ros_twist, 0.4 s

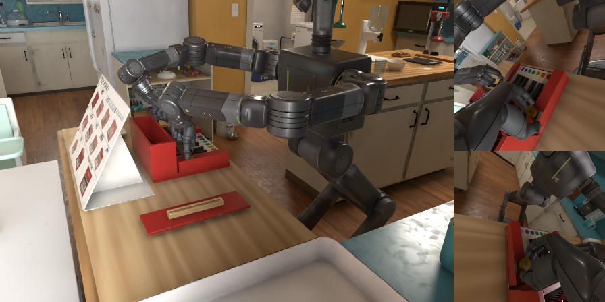R 483 -257 951, 1 1 -100, -82 57 0, 31, tips 14 23 125, 24 69 125, 6 69 125, -10 40 63, -21 39 57. L 485 -22 950, 1 0 -100, 50 87 1, 35, tips 17 -19 125, 24 -69 125, 6 -70 126, -10 -40 63, -21 -39 57. Base. Camera 835 928 1416, -41 -81 -42, -89 45 1

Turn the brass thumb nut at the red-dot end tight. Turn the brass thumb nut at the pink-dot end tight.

right_twist: {linear: {x: -0.002, y: -0.002, z: 0.001}, angular: {x: -0.02, y: 0.01, z: 0.10}}
right_gripper: {position: 0.031}
right_thumb: {thumb_x: 0.000, thumb_y: 0.000, thumb_z: 0.000}
right_index: {index_x: 0.000, index_y: 0.000, index_z: 0.000}
right_middle: {middle_x: 0.000, middle_y: 0.000, middle_z: 0.000}
right_ring: {ring_x: 0.000, ring_y: 0.000, ring_z: 0.000}
right_little: {little_x: 0.000, little_y: -0.001, little_z: 0.005}
left_twist: {linear: {x: -0.003, y: -0.003, z: 0.001}, angular: {x: 0.00, y: 0.01, z: 0.09}}
left_gripper: {position: 0.031}
left_thumb: {thumb_x: -0.004, thumb_y: -0.011, thumb_z: -0.001}
left_index: {index_x: 0.000, index_y: 0.000, index_z: 0.000}
left_middle: {middle_x: 0.000, middle_y: 0.000, middle_z: 0.000}
left_ring: {ring_x: 0.000, ring_y: 0.001, ring_z: 0.003}
left_little: {little_x: -0.001, little_y: 0.001, little_z: 0.003}
cmd_vel: {linear: {x: 0.000, y: 0.000}, angular: {z: 0.000}}
